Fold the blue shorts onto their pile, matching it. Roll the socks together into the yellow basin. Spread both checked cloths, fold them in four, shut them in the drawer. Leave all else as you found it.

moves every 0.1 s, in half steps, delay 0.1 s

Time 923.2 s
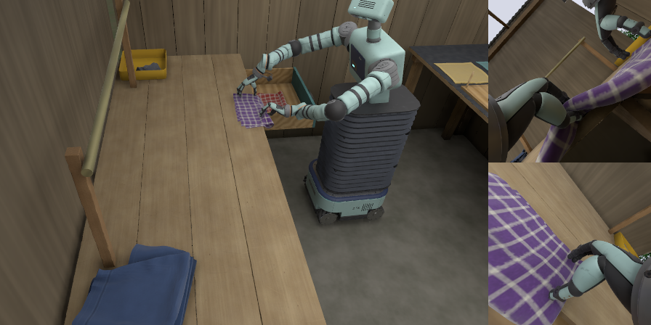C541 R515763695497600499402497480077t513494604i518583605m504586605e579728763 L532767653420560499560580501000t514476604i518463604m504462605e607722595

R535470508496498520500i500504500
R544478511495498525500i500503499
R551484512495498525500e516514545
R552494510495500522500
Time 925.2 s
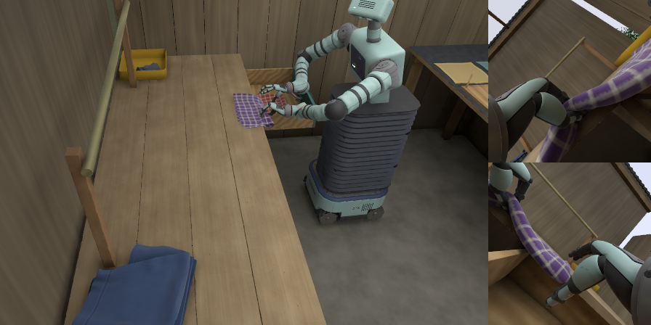C541 R542772699428567484434426486081t513491604i518584606m503588605e601751784 L532767653420560499560580501000t514475604i518463604m504462605e607722595

hold
R494504499
R487508495
R479512493
R473512492
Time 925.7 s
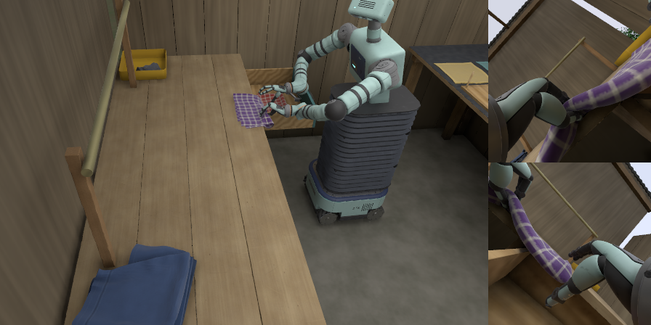C541 R540773699428567484434426486081t513491604i518584606m503588605e600751782 L532767653420560499560580501000t514475604i518463604m504462605e607722595

R468508492499500502500e484490484
R468504492e481488485
R467502493
R467502493
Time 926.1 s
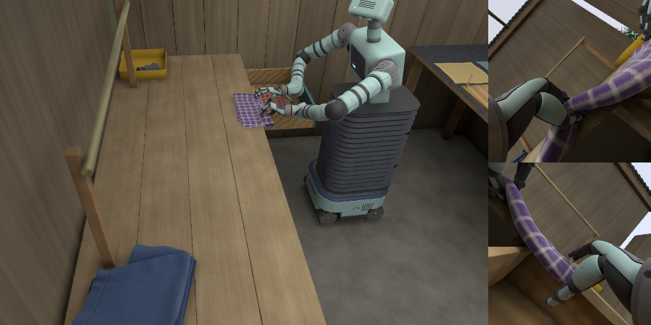C541 R532775697427567484435425486081t513491604i518584606m503588605e597749779 L532767653420560499560580501000t514475604i518463604m504462605e607722595

R467500493499500502500
R469498494
R473498494
R481498497
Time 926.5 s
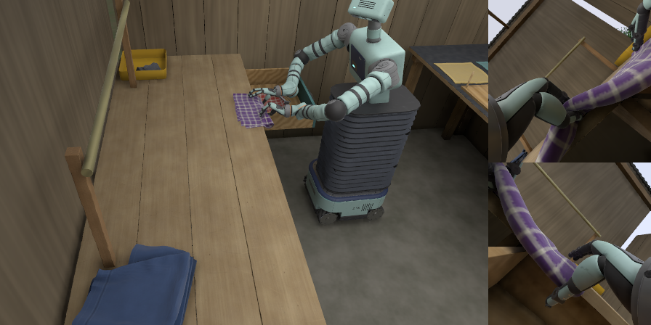C541 R525775695427566484435425486081t513491604i518584606m503588605e594748775 L532767653420560499560580501000t514475604i518463604m504462605e607722595

R491500500501500503500
hold
hold
hold
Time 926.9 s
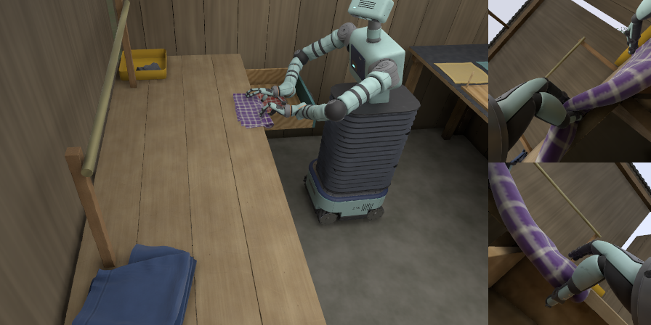C541 R523775695426565484436424486081t513491604i518584606m503588605e594748775 L532767653420560499560580501000t514475604i518463604m504462605e607722595

R504496500t500508501i500498500m500495500
R506494501t500514501i500492500m500489500
R508492502t500513500i500492499m500489499e497492505
R508492502t500510500m500489500
R508492502t500509500i500494499m500488500
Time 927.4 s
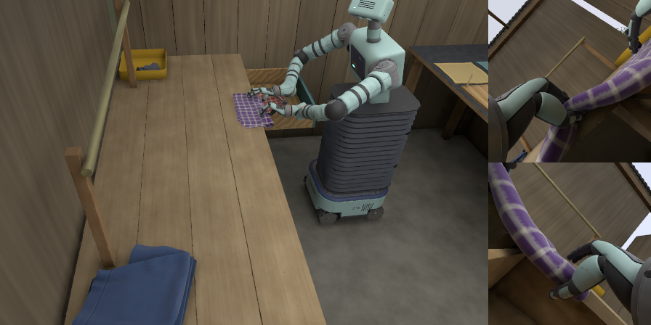C541 R524774695426565484436424486059t513504605i517575606m503577605e594747776 L532767653420560499560580501000t514475604i518463604m504462605e607722595

R508494502i500496500m500495500
R508494502i500495500m500495500
R509492500i500495500
R507492499t500502500i500499500m500499500
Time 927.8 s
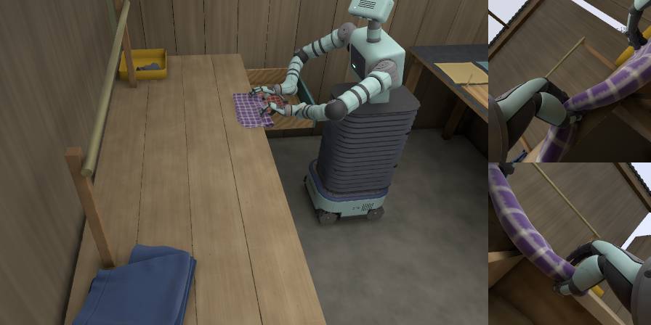C541 R525772696426565484436424486045t513511605i517570605m503568605e594747777 L532767653420560499560580501000t514475604i518463604m504462605e607722595

R506492501t500513498i500493499m500496499
R508492502t500502500i500498500m500499500
R508492502t500497500
R508492502
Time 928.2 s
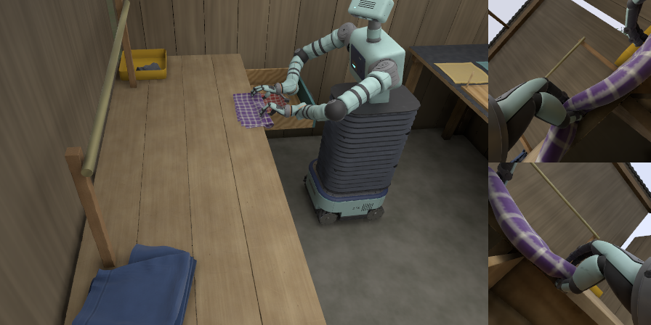C541 R527771696426565484436424486036t513517604i517565605m503566605e594747778 L532767653420560499560580501000t514475604i518463604m504462605e607722595

R508492502m500501500
R506494501
R506494501
hold
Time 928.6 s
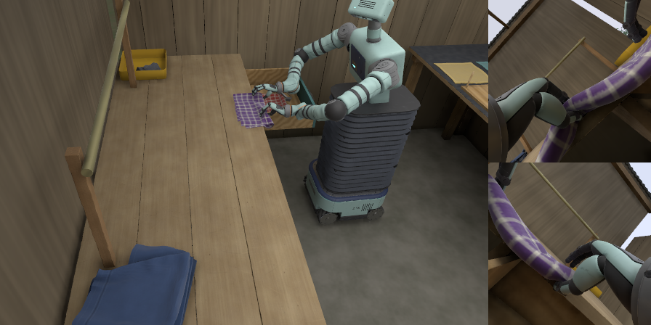C541 R528769696426565484436424486042t513512605i517566605m503567605e595747778 L532767653420560499560580501000t514475604i518463604m504462605e607722595

hold
R503498499
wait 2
R496498498
R492496498
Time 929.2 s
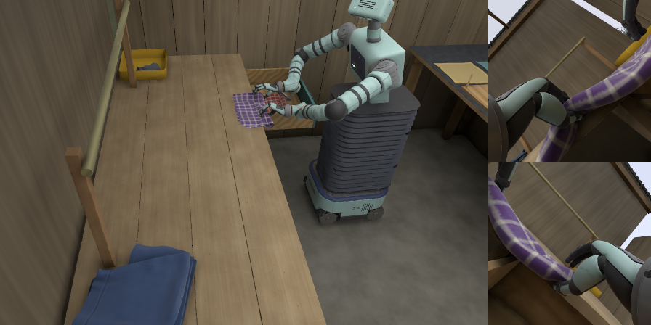C541 R528769696426565484436424486042t513512605i517566605m503567605e595747778 L532767653420560499560580501000t514475604i518463604m504462605e607722595

R489494499
R489494499
R489494499
R490494497
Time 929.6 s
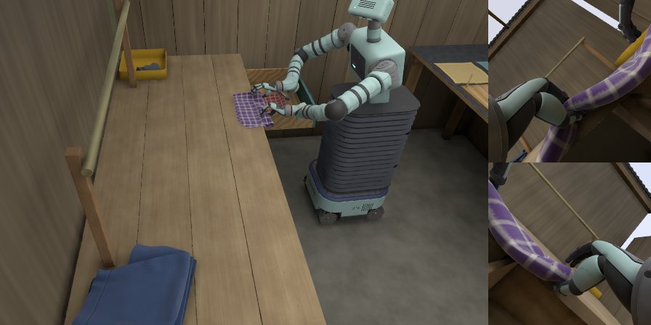C541 R526768696426565484436424486042t513512605i517566605m503567605e593746777 L532767653420560499560580501000t514475604i518463604m504462605e607722595

hold
hold
hold
Rt500505500i500495500m500495500
hold
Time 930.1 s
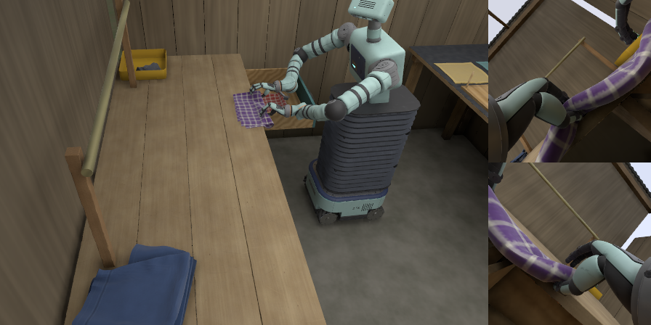C541 R525767695426565484436424486042t513512605i517566605m503567605e593745777 L532767653420560499560580501000t514475604i518463604m504462605e607722595

R502500501t500505500i500495500m500495500
Rt500505500i500495500m500495500
Rt500504500i500495500m500495500
Rt500504500i500495500m500495500
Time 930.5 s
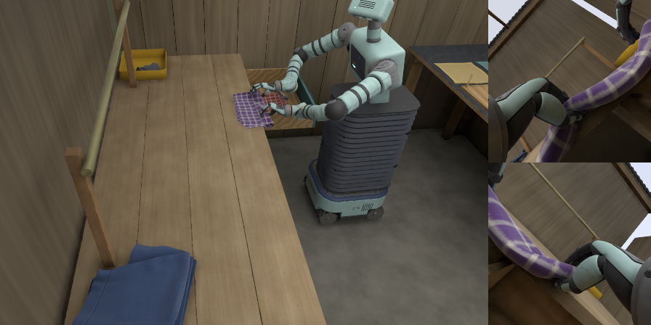C541 R525767695426565484436424486029t513518605i517559605m503560605e593745777 L532767653420560499560580501000t514475604i518463604m504462605e607722595

Rt500504500i500495500m500495500
Rt500505500i500495500m500495500
Rt500505500i500495500m500495500
Rt499505500i500494500m500495500
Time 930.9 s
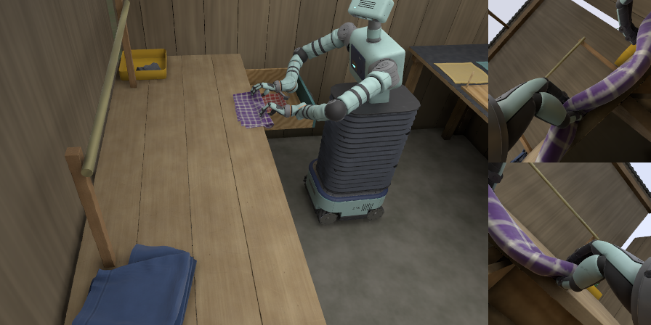C541 R525767695426565484436424486018t513523605i517553605m503554605e593745777 L532767653420560499560580501000t514475604i518463604m504462605e607722595

Rt499505500i500494500m500495500
Rt500505500i500494500m500495500
Rt500506500i500494500m500494500
Rt500506499i500494499m500494499
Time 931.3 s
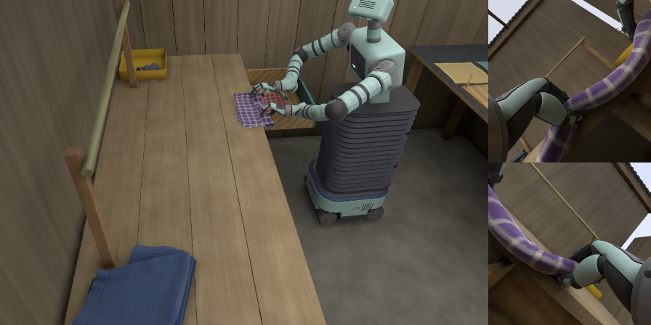C541 R525767695426565484436424486007t513527605i517547606m503548606e593745777 L532767653420560499560580501000t514475604i518463604m504462605e607722595

Rt500507499i500493498m500494499
Rt500507499i500494498m500494499
Rt500503499m500494499
Rt500505499i500498500m500497499
Rt502520493i499489495m501493496
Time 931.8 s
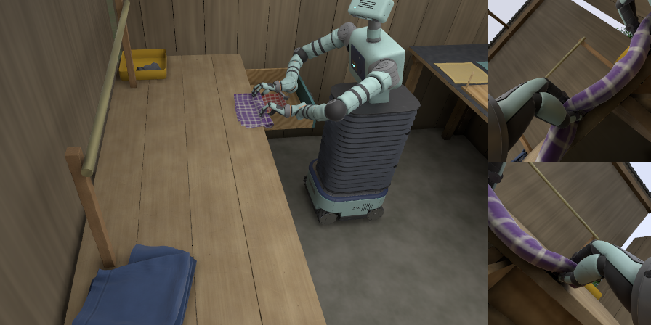C541 R525767695426565484436424486003t512528606i518543606m503543606e593745777 L532767653420560499560580501000t514475604i518463604m504462605e607722595

Rt504533484i498480490m502489493
Rt506542476i497474485m502485491
hold
hold
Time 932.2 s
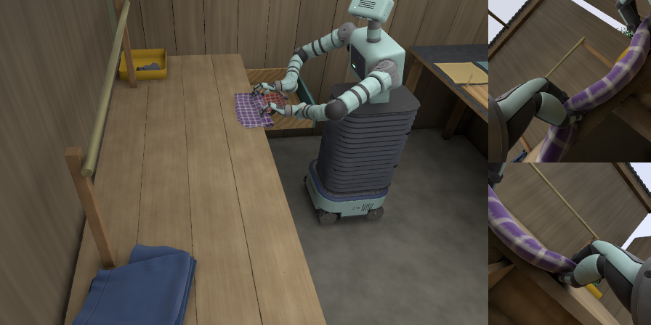C541 R525767695426565484436424486001t512529605i518542605m502543606e593745777 L532767653420560499560580501000t514475604i518463604m504462605e607722595

hold
R504500500t506541476
hold
hold
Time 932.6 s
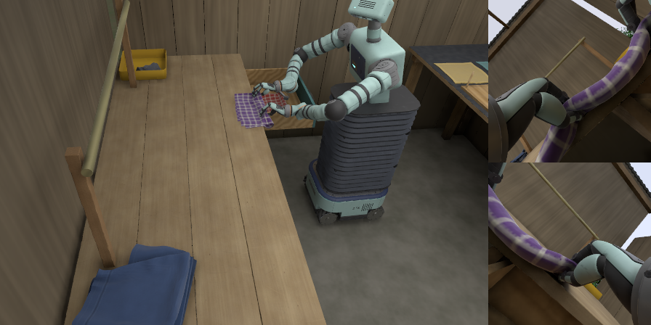C541 R525767695426565484436424486001t512529605i518542605m503543606e593746777 L532767653420560499560580501000t514475604i518463604m504462605e607722595

hold
R504500502
hold
R504498500
hold
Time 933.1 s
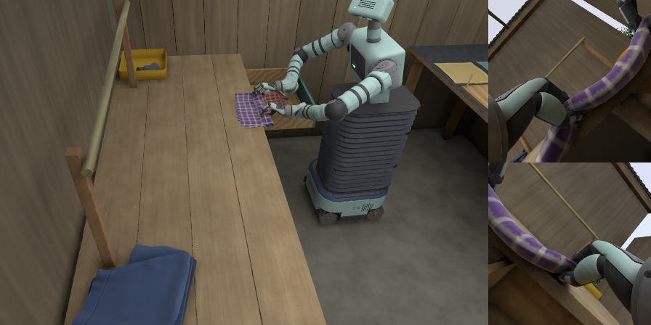C541 R526767696426565484436424486001t512529605i518542605m503543606e593746777 L532767653420560499560580501000t514475604i518463604m504462605e607722595

hold
hold
R504500500
Re496494503
hold
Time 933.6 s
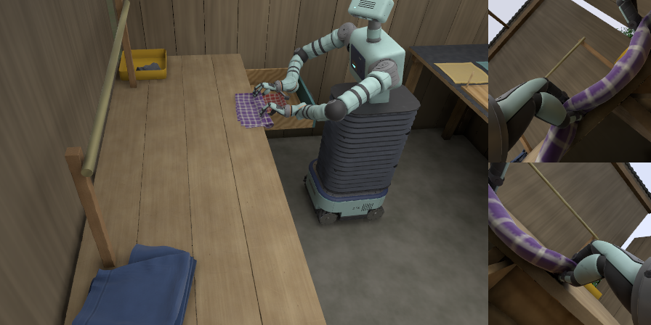C541 R526767695426565484436424486001t512529605i518542605m503543606e593745777 L532767653420560499560580501000t514475604i518463604m504462605e607722595

R502500501
hold
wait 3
R503492499499500497500 L500494500500500496500
R503484499500500496500 L500484500500500491500
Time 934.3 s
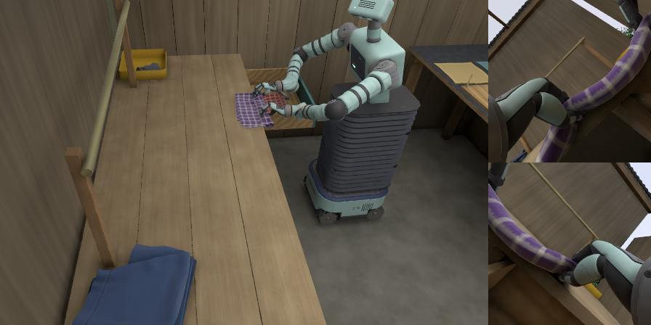C541 R526767696426566484436425486001t512529605i518542606m503543606e593745778 L532767653420561499561580501000t514475604i518463604m504462605e607721595

R500476500501500494500 L499474502500500488500
R500468500502500492500 L501468503500500484500e492458493
R501466498503500490500 L499464502501500482500t504461479e492452493
R498466499502500488500 L499464502501500482500e495454493
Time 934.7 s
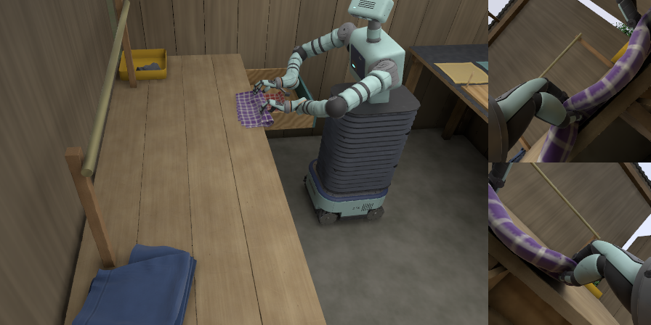C541 R526762695430570485432428485001t512529605i518542606m503543606e591742778 L532762653427568499568573501000t514475604i518463604m504462605e606713593

R496464500503500486500 L498462499500500484500e497454494
R496464500504500484500 L496462500500500484500e497454496
R494462499504500484500 L493464501501500482500i496522485e498452499
R492462498502500485500 L493466501501500482500
